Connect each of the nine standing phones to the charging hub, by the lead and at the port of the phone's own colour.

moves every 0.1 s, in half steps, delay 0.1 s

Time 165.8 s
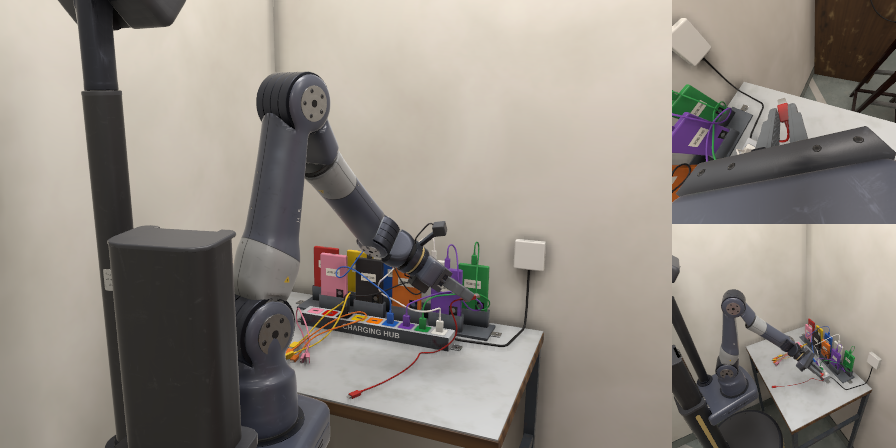C513 R568614549580558514514504401015e486512505

R536600504506510511500
R533602503494508510500
R526598502491504509500
R520590503491502509500
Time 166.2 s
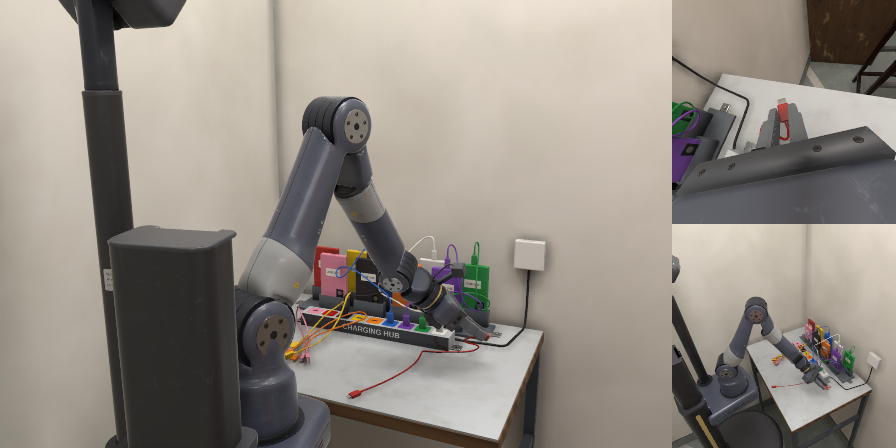C513 R575636550576564509508504400015e503523519

R510568502493502508500
R503544501496500505500
R498520501497500504500
hold
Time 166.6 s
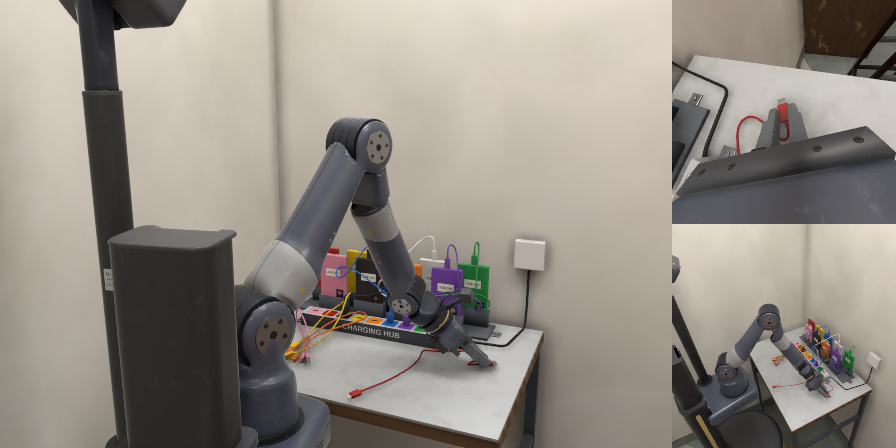C513 R577647551573568506507501400015e510530524

hold
hold
R499500498
hold
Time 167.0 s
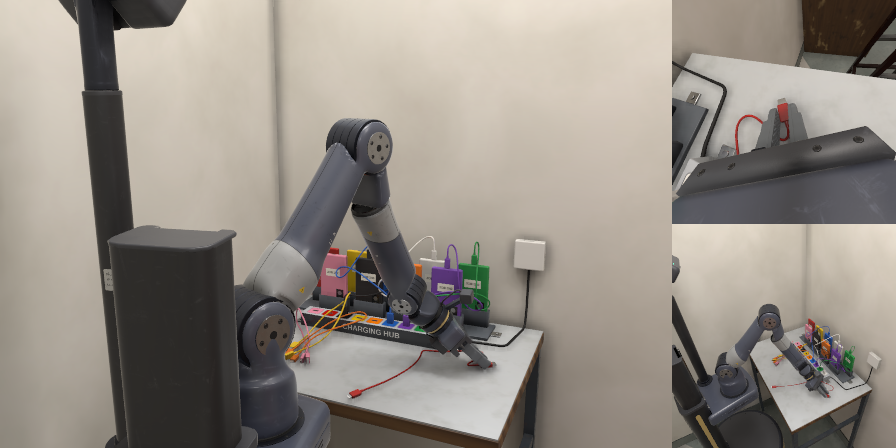C513 R577647551573568506507501400015e509530524

R499500498500500500510
R500498500500500500509
hold
hold
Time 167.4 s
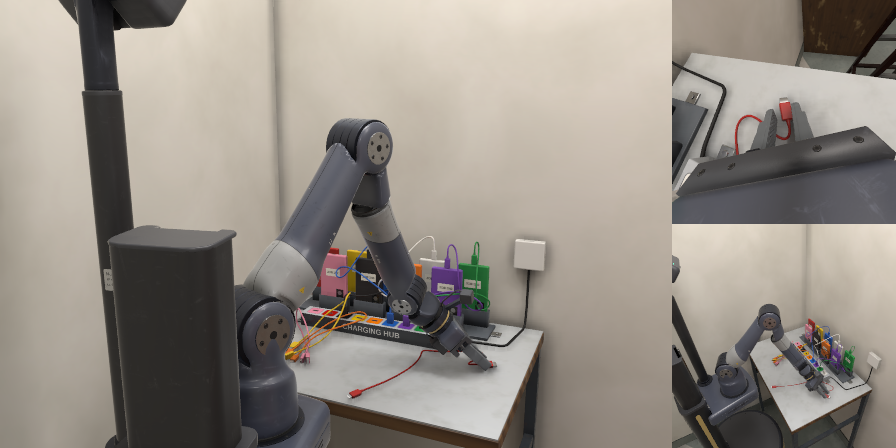C513 R577647551573568506507500400024e509530524

R495494498
R483484498
R471472497
R461464495
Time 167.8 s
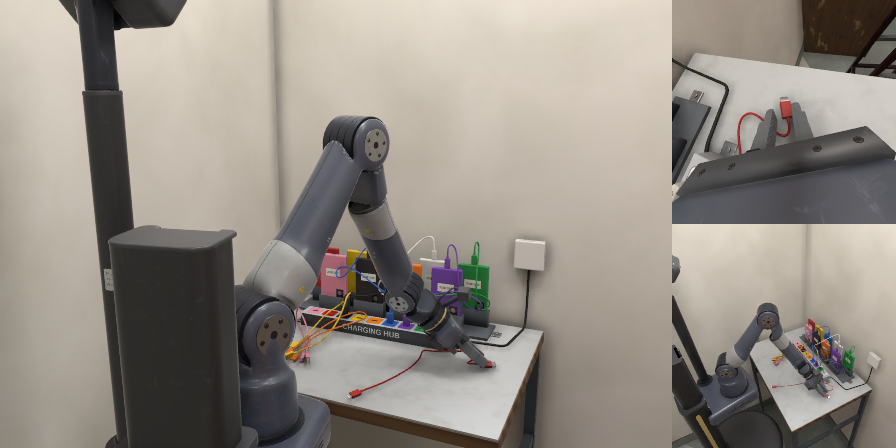C513 R573644551573568506507501400024e506527523

R461464495
R469470496
R478478498
R487488498
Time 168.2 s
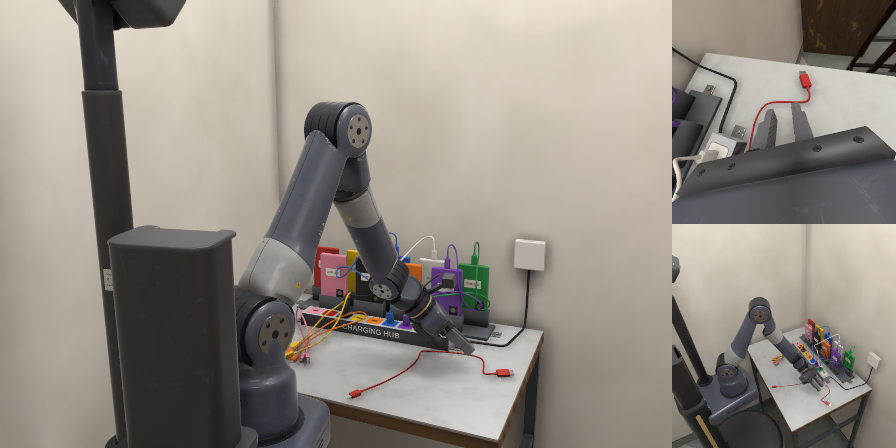C513 R566638550573568506507501400024e499522520

R495494498
hold
hold
hold
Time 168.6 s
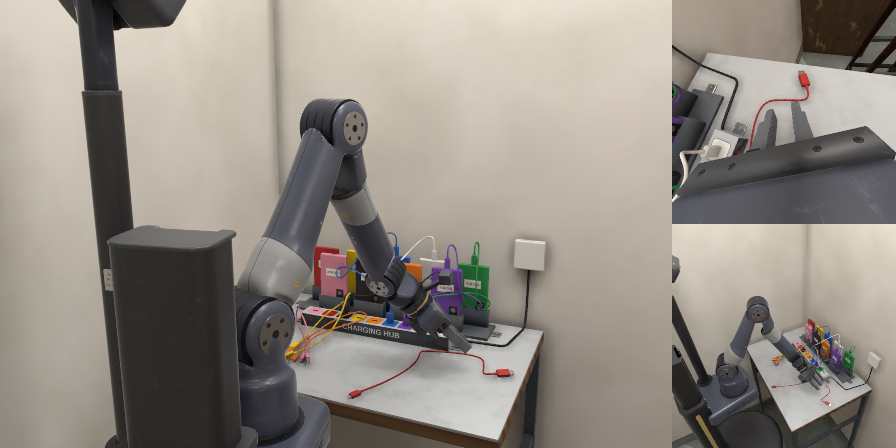C513 R566637550573568506507501400024e498521519

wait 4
R497498499
hold
hold
hold
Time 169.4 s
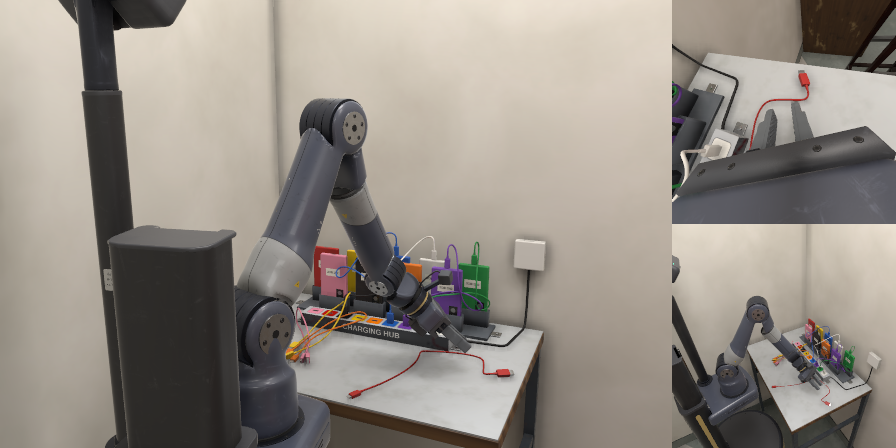C513 R565637550573568506507501400024e498521519

R498480501503500496496
R491460505506496495500
R465452519508484498500
R438452532508472503500
R423462542506462508500
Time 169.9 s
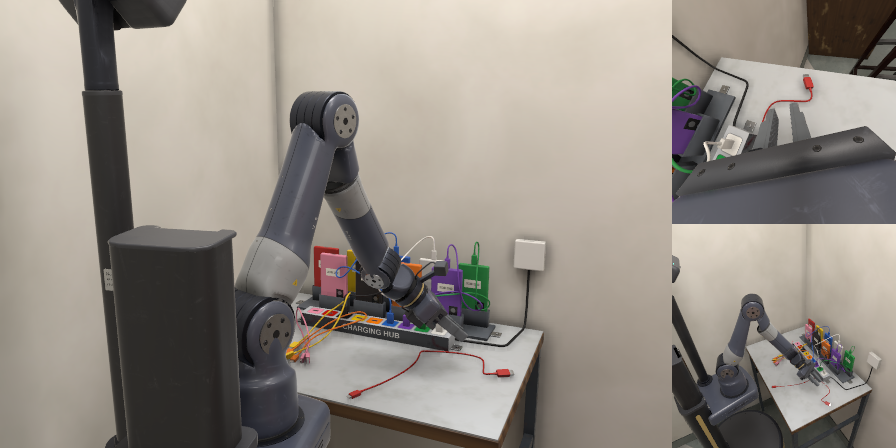C513 R560629553573567515515505401020e489515512

R416474546506454512500
R418482545504450516500
R423484542501452515500
R446488530501464511500
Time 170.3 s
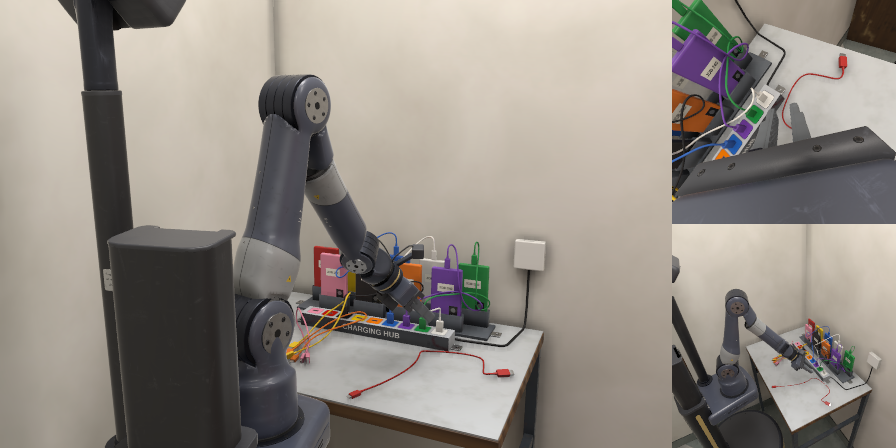C513 R542623563557572540547511412020e480510503

R471494518501478506500
R481498512500486504500
R483496511500488504500
R481496512500488504500
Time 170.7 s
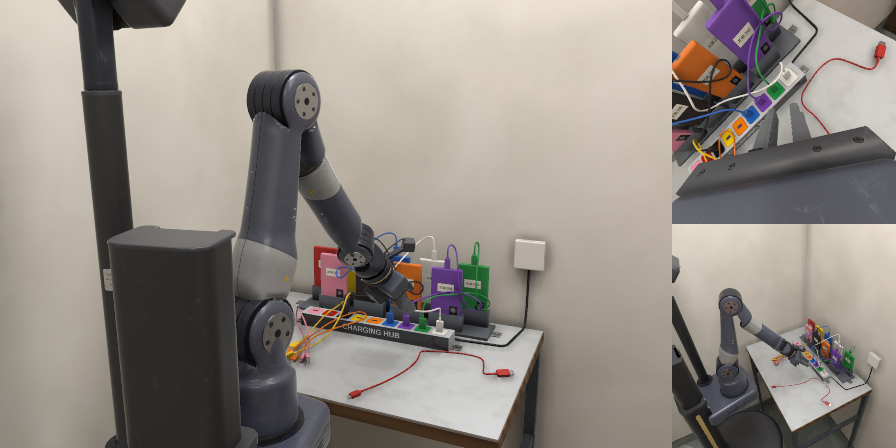C513 R535622567547574548560513421020e478509500

R481496512500488504500
R481498507500488504500
R481498507500488504500
R466494518501476506500
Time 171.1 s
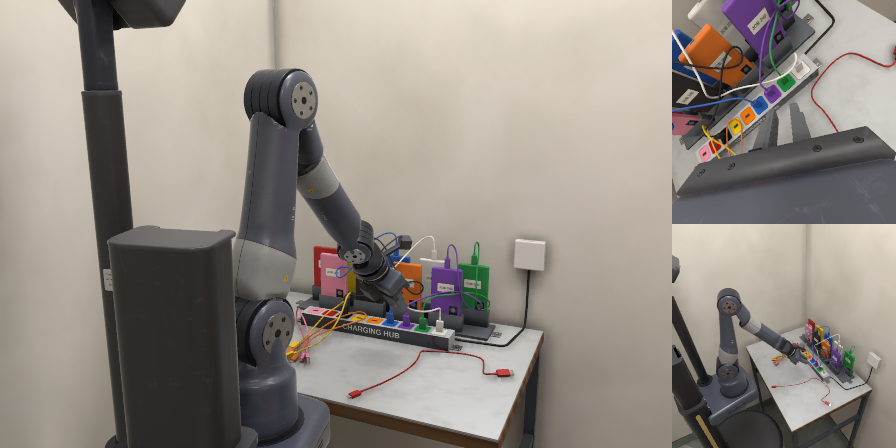C513 R531621569540575552566515427020e477509499

R440488536502458508500
R421488548503446510500
R413490554501442511500
R414496556498446510500
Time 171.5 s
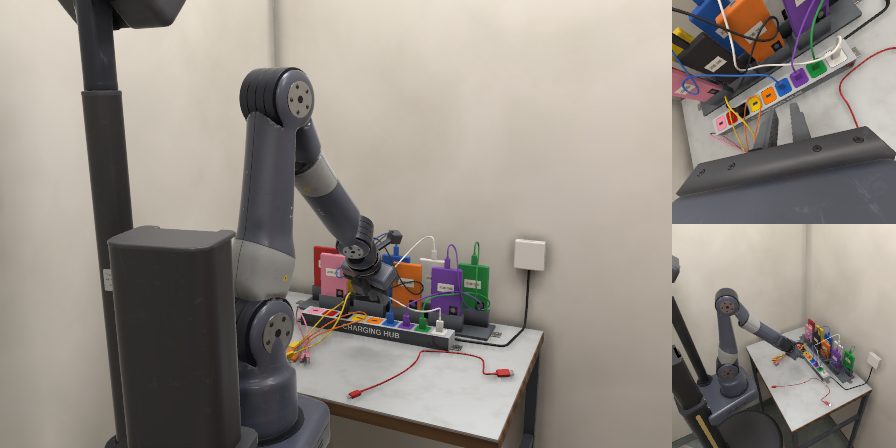C513 R517619577517577562585520452020e476509499

R421508560496454509500
R441518551495468507500
R471526535497484506500
R491522521497494504500
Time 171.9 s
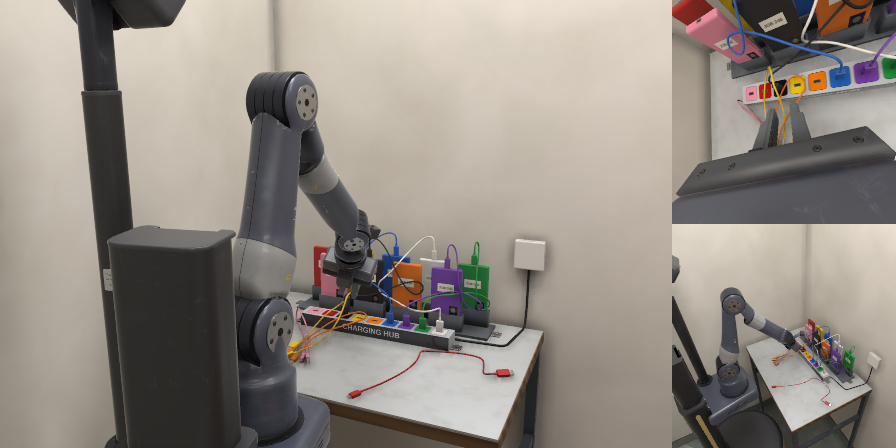C513 R502622588494579561594524478020e479511508

R498512510
R499504503498498501500
hold
hold
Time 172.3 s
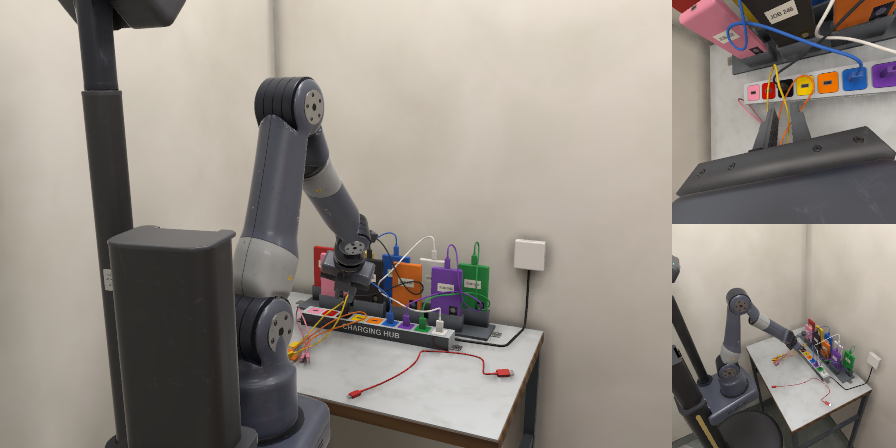C513 R502624591492580559595525479020e480512510

hold
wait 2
R500512509
R500524518
R499532523
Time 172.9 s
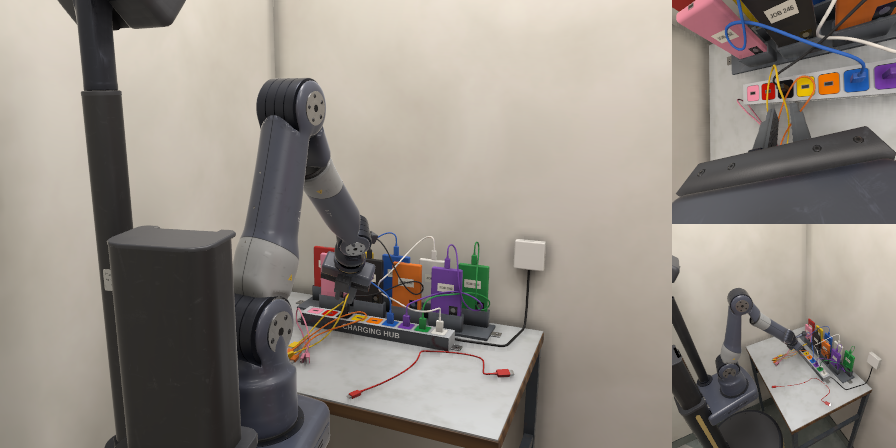C513 R502627593492580559595525479020e482513513

R497534524
R498530522503502501500
R498522517
R498512510500500500500
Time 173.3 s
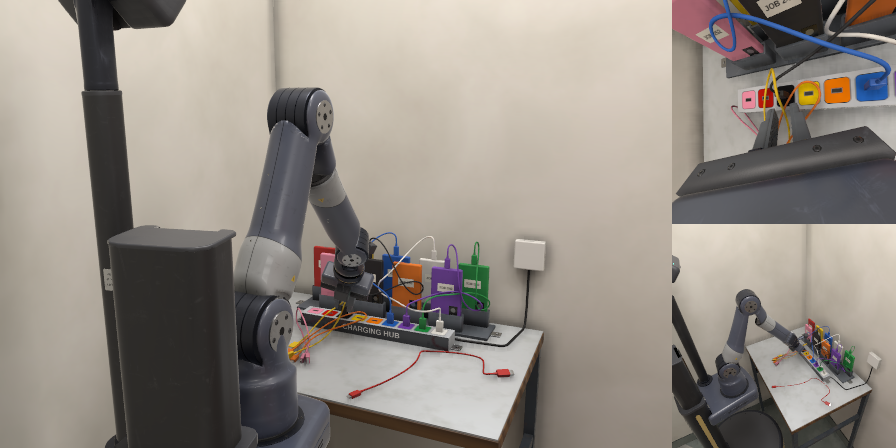C513 R501633598492579560594526479020e485517521

R500504504
R500502500
hold
hold
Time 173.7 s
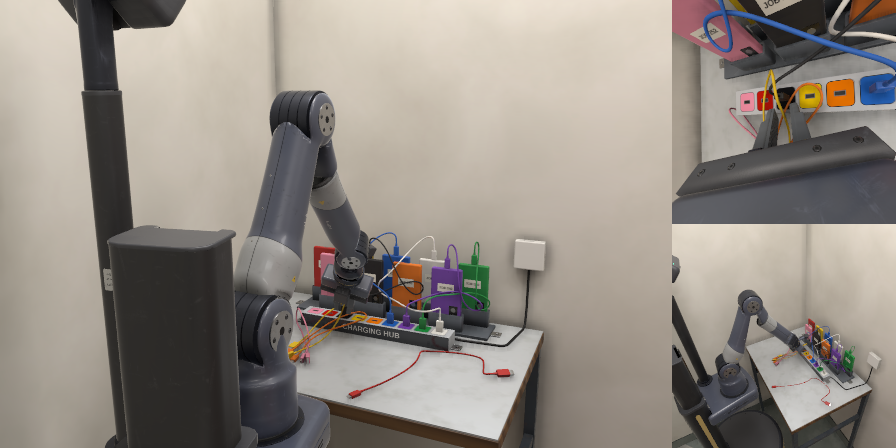C513 R501634598492580560594526479020e485518522

R499498498500500500480
hold
hold
hold
hold
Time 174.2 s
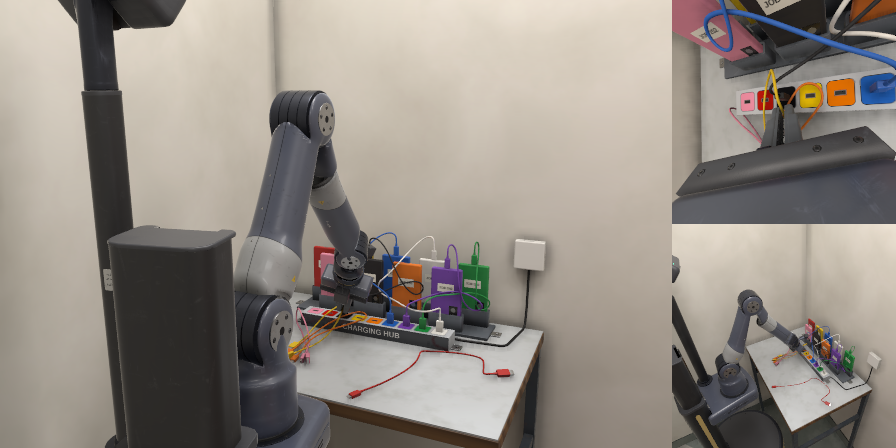C513 R501634598492580560594526479002e485518522

hold
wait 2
R499476498505500497500
R498450496510500497500
R494422492510500502500
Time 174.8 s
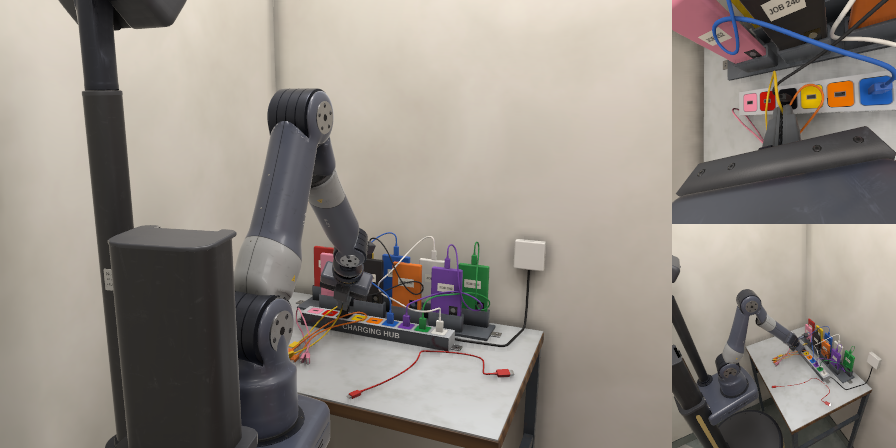C513 R501629598493578563595525480002e483515518

R489402492509498509500
R482394487504496512500
R476394481498496513500
R473398478491496509500
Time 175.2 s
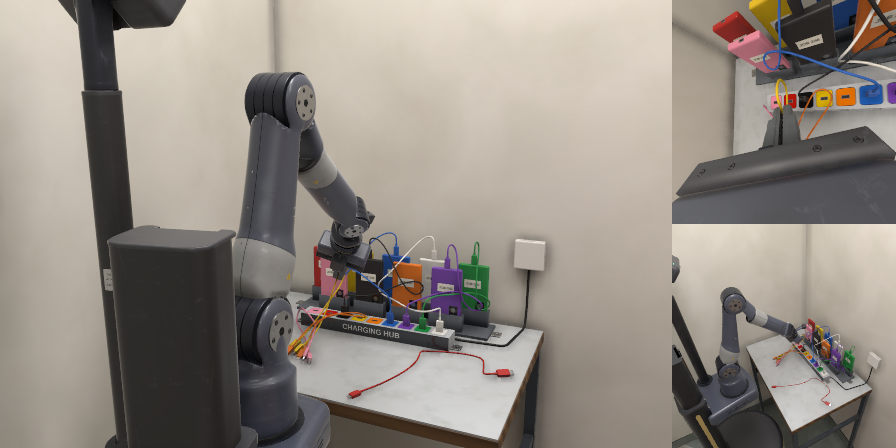C513 R497607595486575565593532483002e474509501

R475400479488498504500
R479400482487500498500
R481402485488502495500
R485404488494504492500
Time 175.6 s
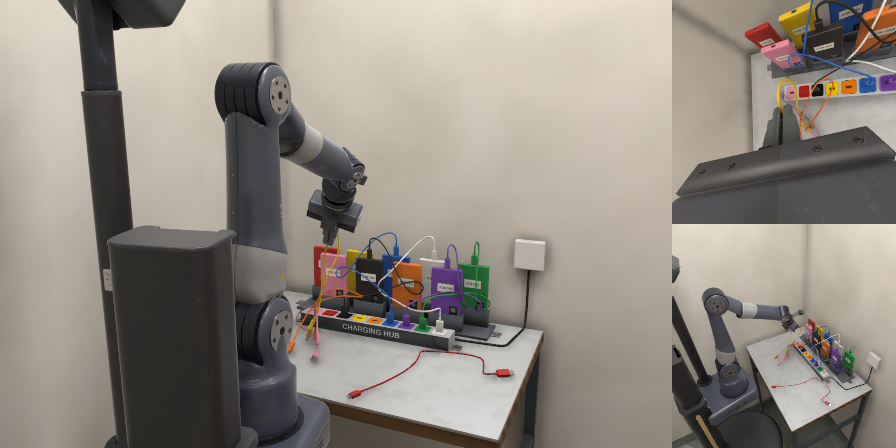C513 R492585591487581558593530480002e466506487

R487414489500504491500
R491432491506502495500
R494456497507500496500
R497478499505500497500
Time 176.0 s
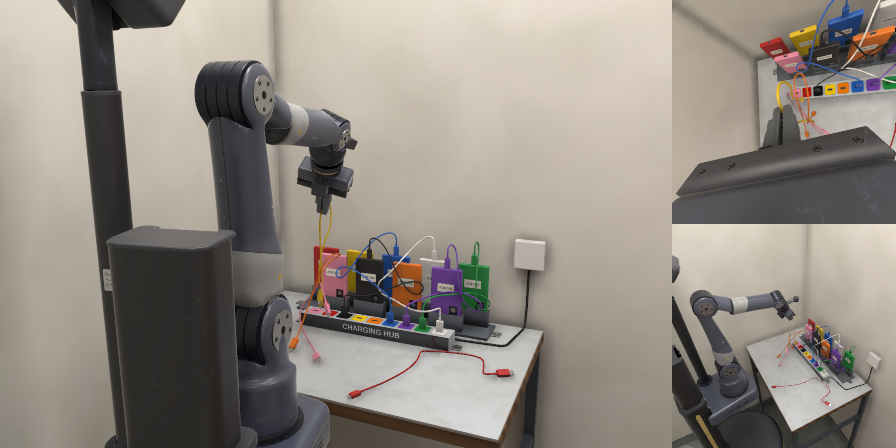C513 R490570589492580560594525479002e462506479

hold
hold
hold
hold
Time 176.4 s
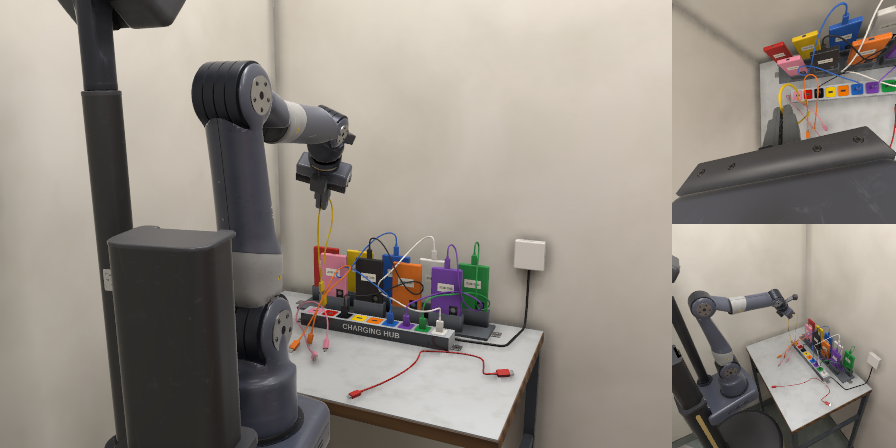C513 R490569589492579561595525479002e462507478

hold
R502502499
hold
hold
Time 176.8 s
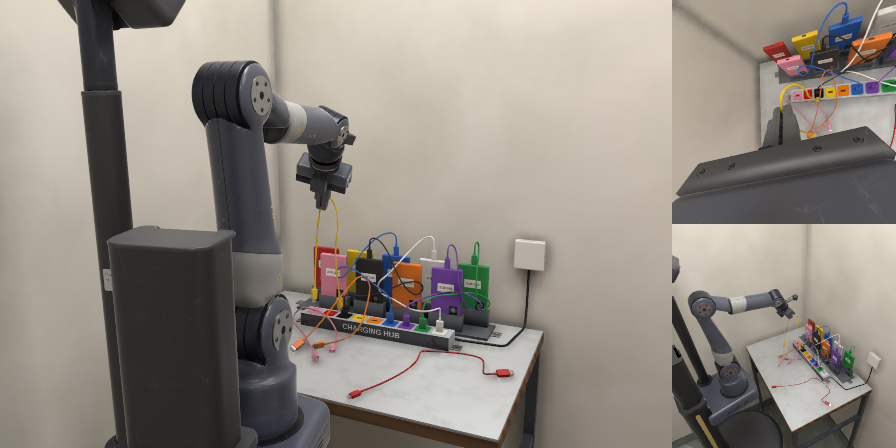C513 R490570589492579561595525479002e462507478

hold
hold
hold
hold
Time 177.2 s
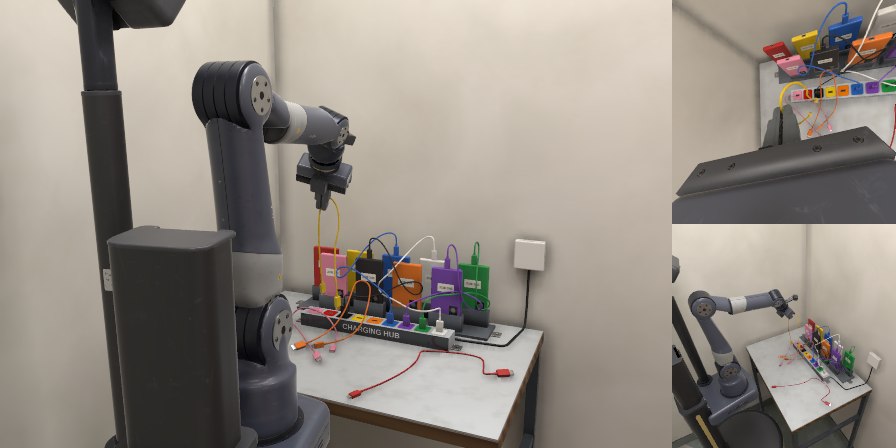C513 R490570589492579561595525479002e462507478

hold
hold
R477500508500490500500
R452504516500476500500
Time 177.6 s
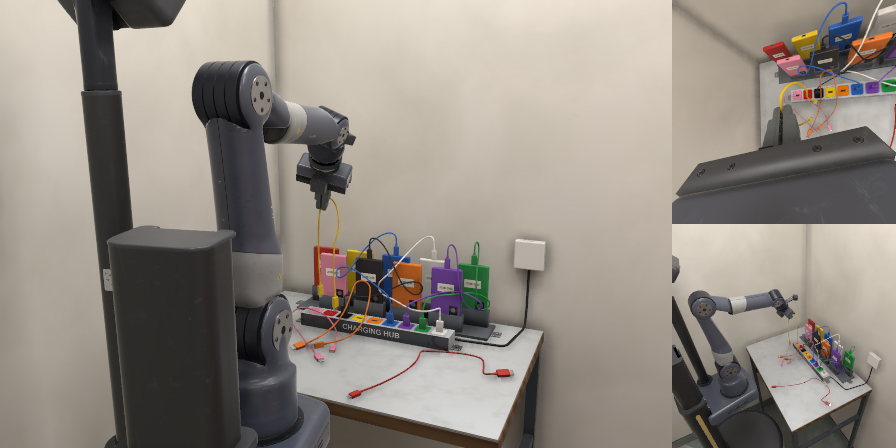C513 R488570590491579560595525482002e462506478

R431508523501460502500
R421512521501448502500
R423522513500442500500
R430532505500440500500
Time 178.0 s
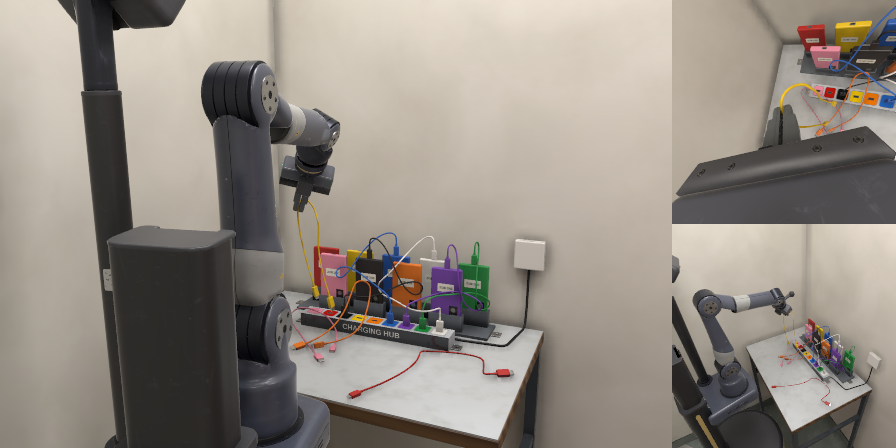C513 R472573594470579553595525517002e465506485

R440542493501440502500
R448554482501440502500
R455566469501440502500
R458574463500446500500
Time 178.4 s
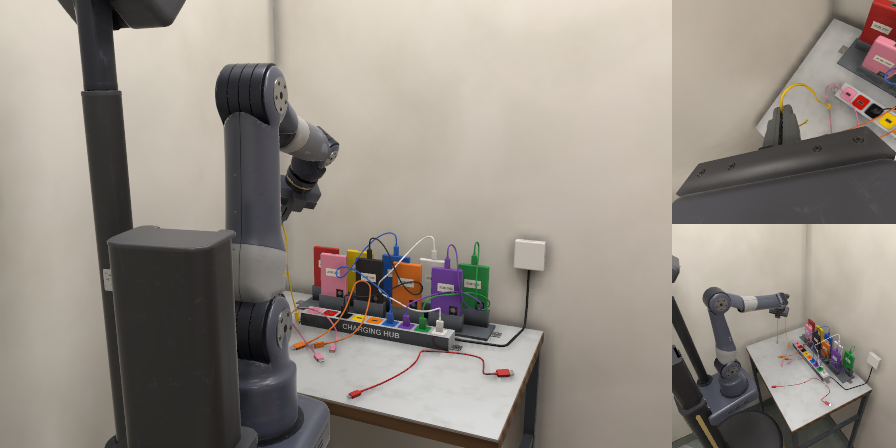C513 R460585590449579535578525557002e468507495

R461582455500462500500
R463588451500478500500
R462592450500490500500
R466592452
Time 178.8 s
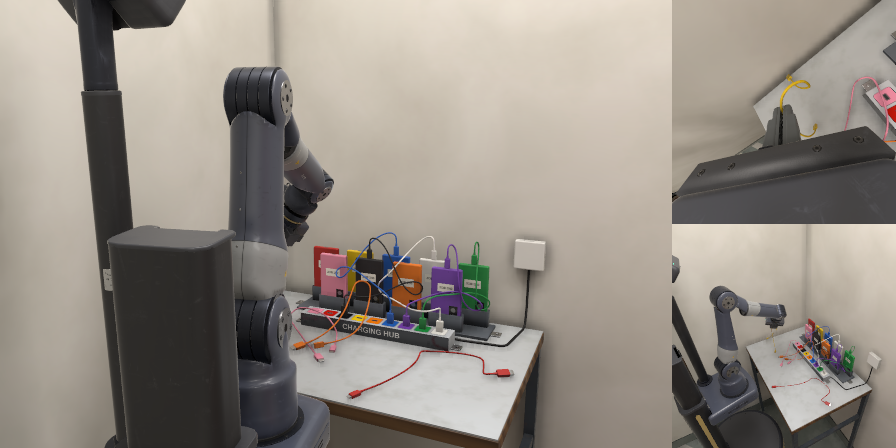C513 R451604581443579524565525571002e469508501

R467592454
R467592454
R468594456
R471594457
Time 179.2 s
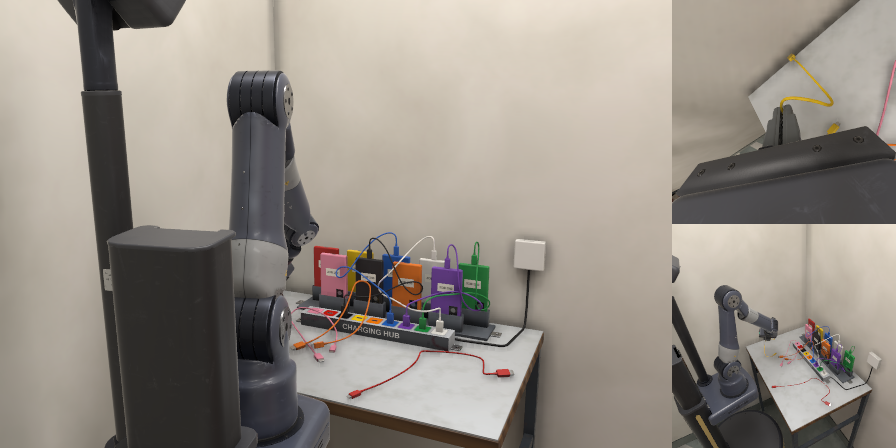C513 R443625571444579524565525571002e469510509

R472590458
R476578463
R483560473
R488540481
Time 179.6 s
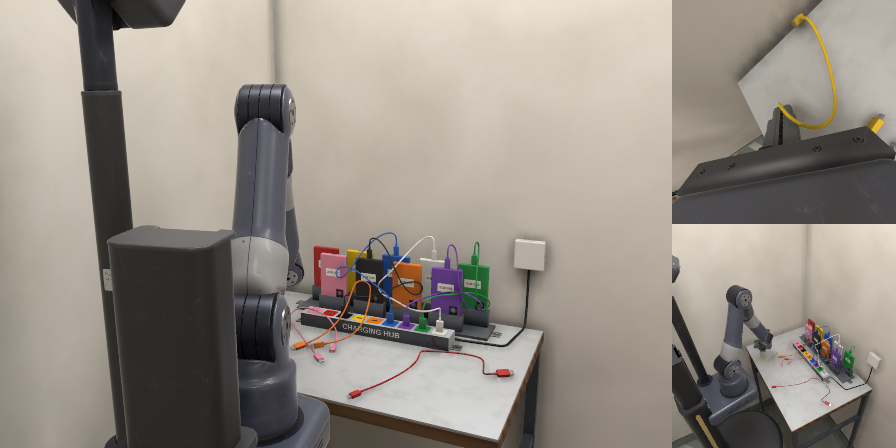C513 R438643563444579524566525571002e469516524

R494518489
R500504496
hold
hold
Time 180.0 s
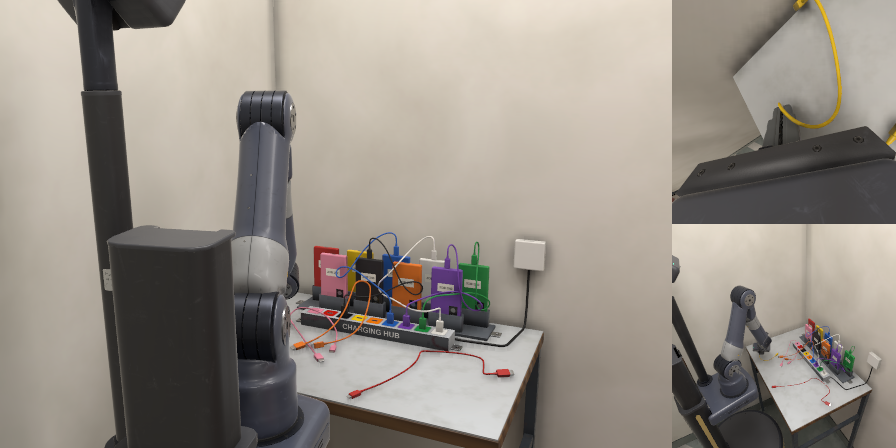C513 R437645562444579524565525571002e469518526

hold
hold
R500498500
hold
R500498500
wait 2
R501498497500500500520
hold
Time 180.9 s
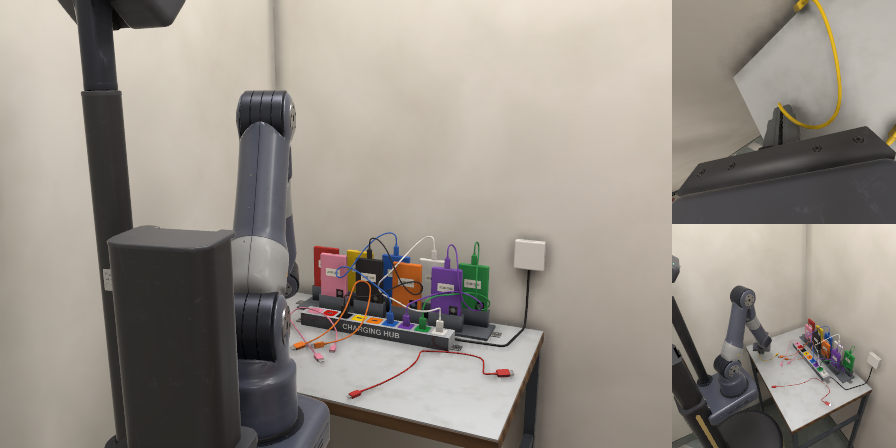C513 R437645562444579524565525571009e468517526

hold
hold
R502498499
R509488495
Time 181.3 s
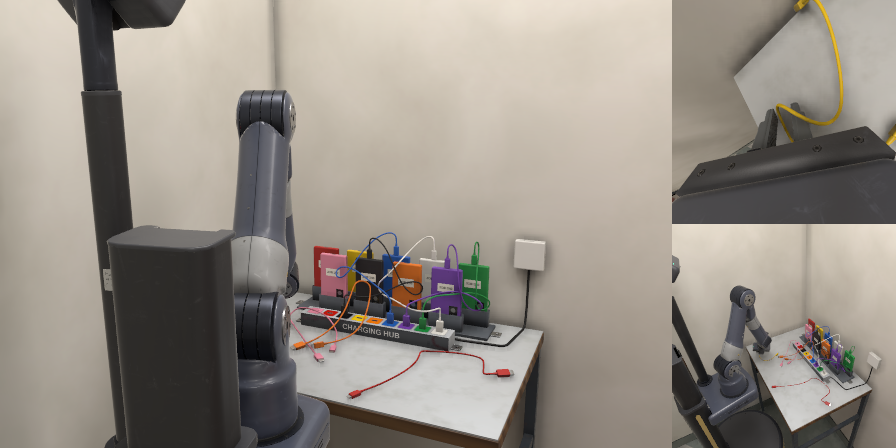C513 R437645562444579524565525571022e468517526

R519476493
R526462489
R529456487
R529460487
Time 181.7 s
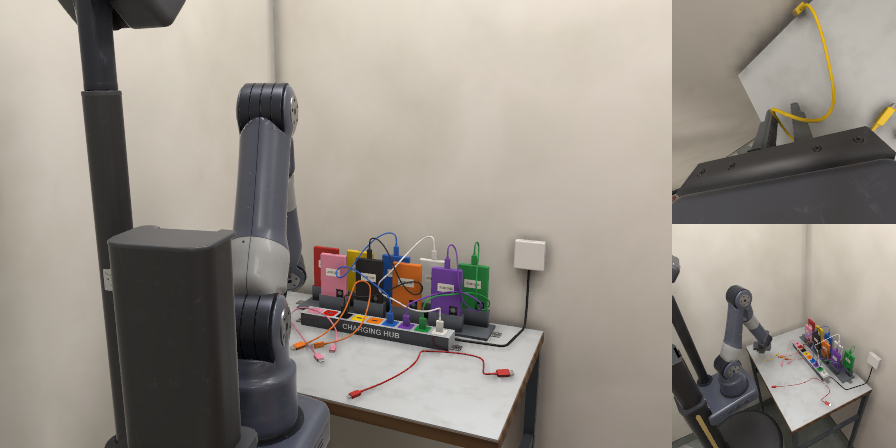C513 R442637560444579524566525571022e470513516

R522470491
R513482495
R505492497
R504496498
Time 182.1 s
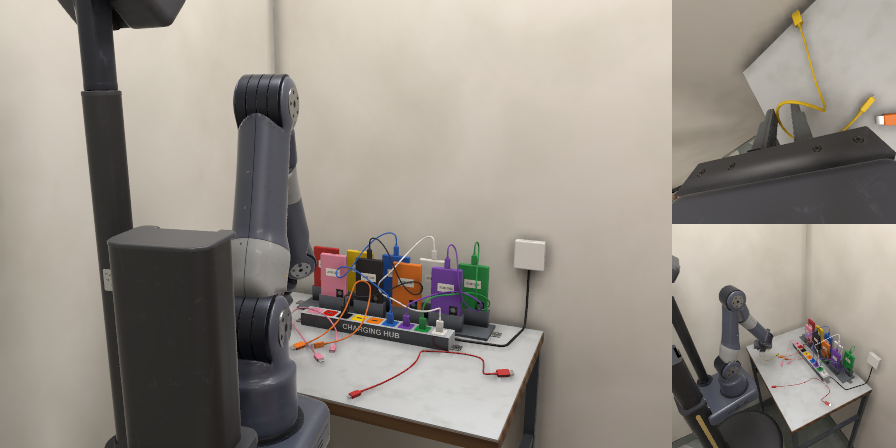C513 R445633559444579524565525571022e471511510

R502498499
hold
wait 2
R500500500500500500478
hold
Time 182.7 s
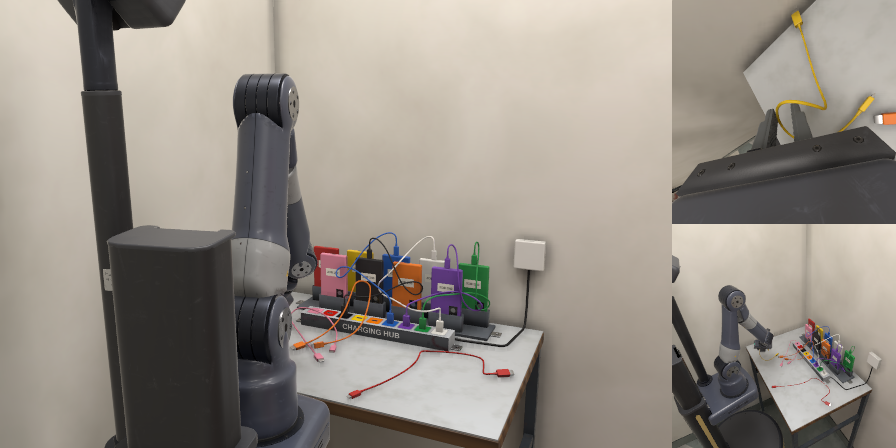C513 R445633559444579524565525571021e471511510

hold
hold
hold
hold
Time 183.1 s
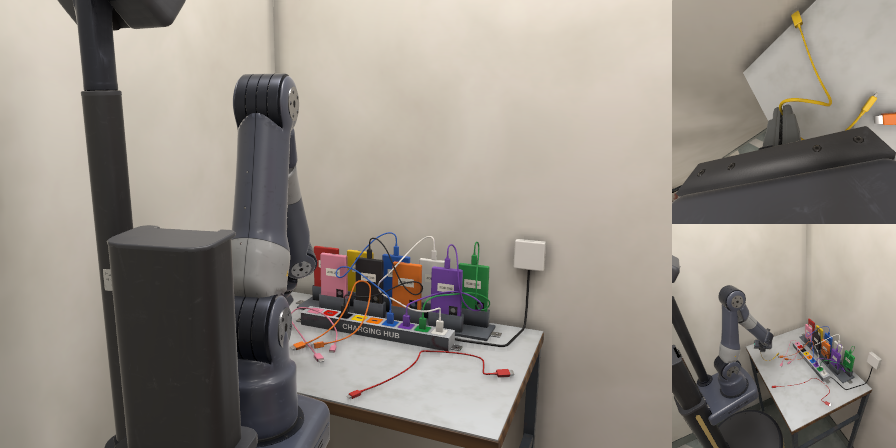C513 R445633559444579524565525571001e471511510

R511502492500502500500
R528510481496506500500
R553520468496504500500
R576528456498494496500
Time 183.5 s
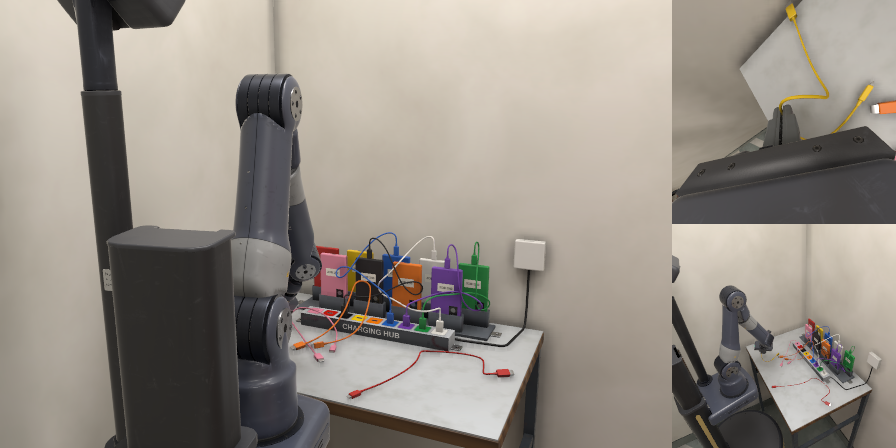C513 R452635555444580524567526569001e474511510

R590532451503486496500
R591532450505482497500
R590532453505486497500
R585530456504494498500
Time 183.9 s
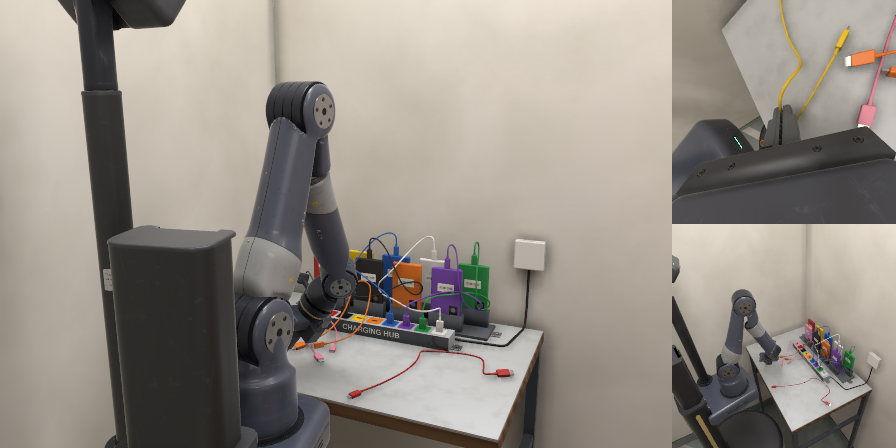C513 R471642545444580521560523577001e489515513

R569524464501504502500
R551516473497514504500
R530510484496514502500
hold
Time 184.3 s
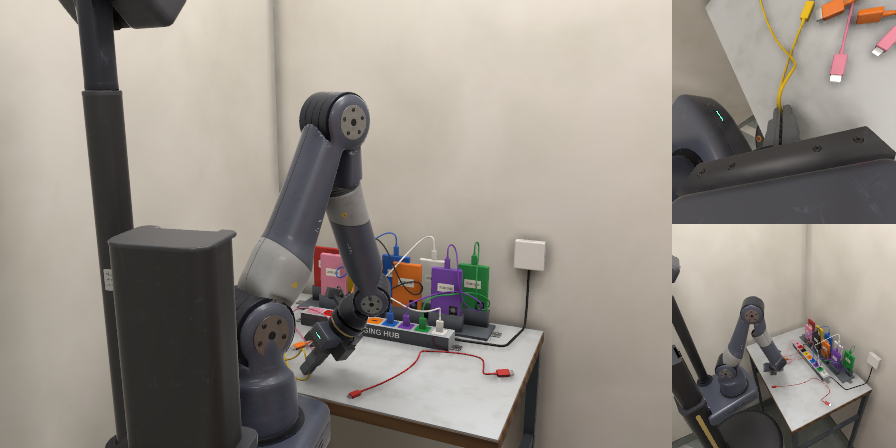C513 R483646539443579524565525572001e500519511

hold
R500500500
hold
R500500500500500500521
hold
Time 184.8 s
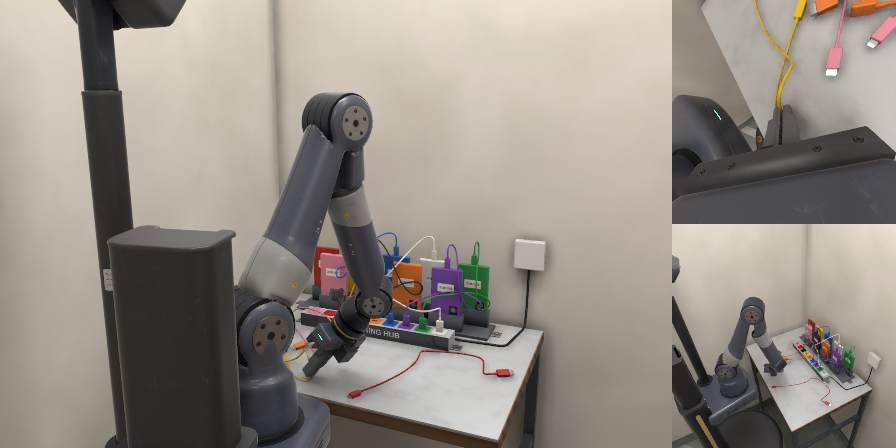C513 R483646539444579524565524572001e500519511

hold
hold
hold
hold
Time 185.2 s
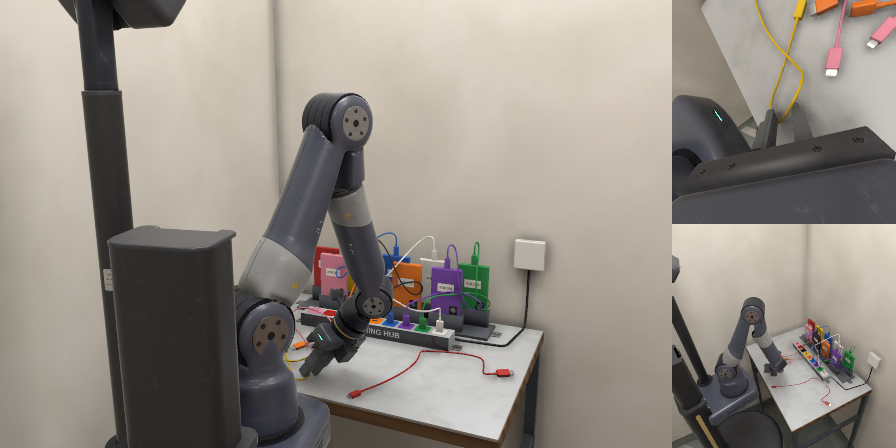C513 R483646539444579524565525572022e500519511

R505492497
R512482494
R521470489
R529460487
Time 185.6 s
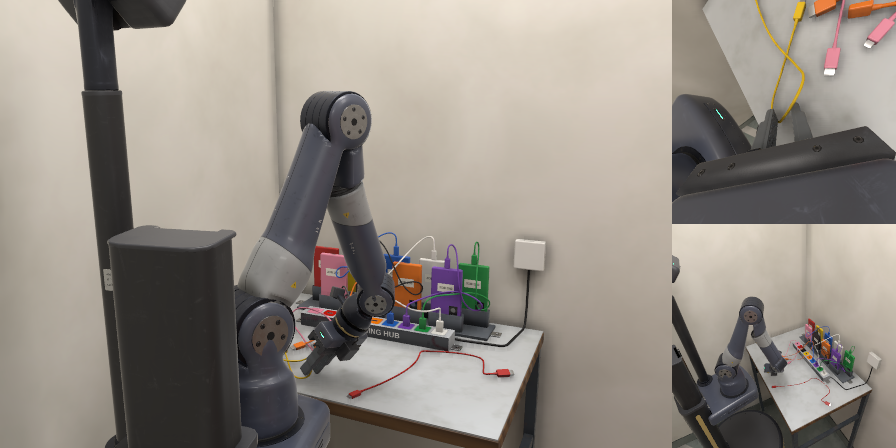C513 R485644538444579524565525572022e498516507

R529458487
R526464489
R517476493
R507488496
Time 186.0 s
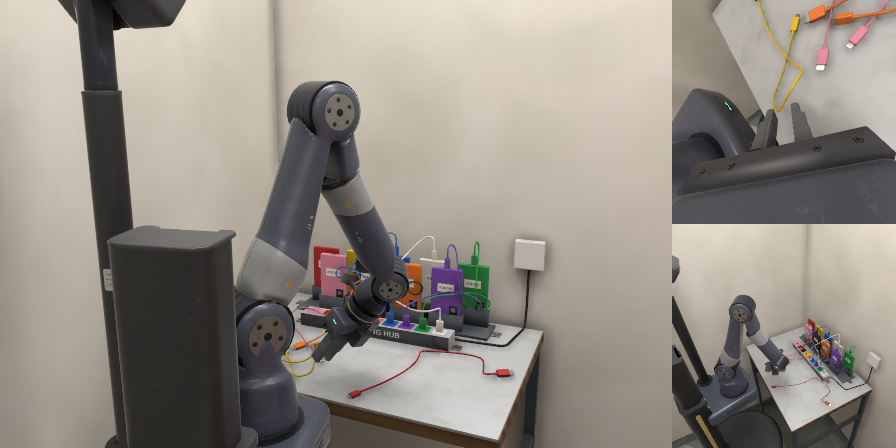C513 R491636535444579524565524572022e493513501

R504494498
hold
hold
hold
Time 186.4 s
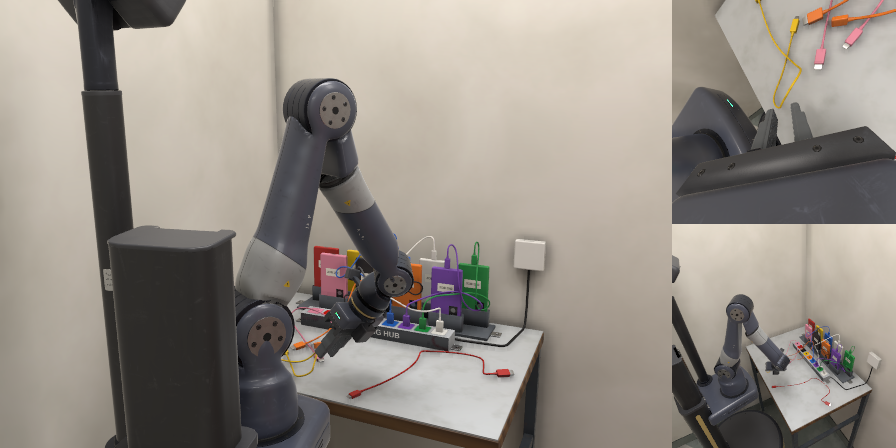C513 R492634535444579524565525572022e493513501

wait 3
R499478503500500500503
R498458510502496499500
R495456534504478500500
R492464563507460501500
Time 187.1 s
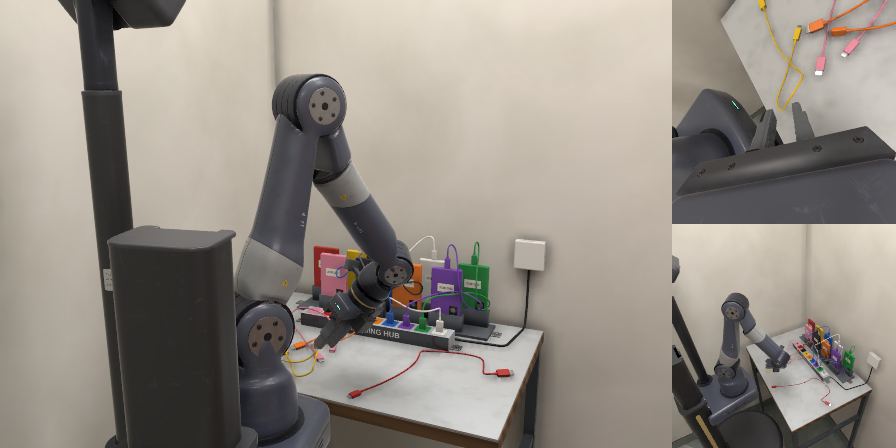C513 R491628538442579521560523576025e488511499

R492478572510450502500
R491490565511446503500
R492496558513446502500
R493498556513446502500
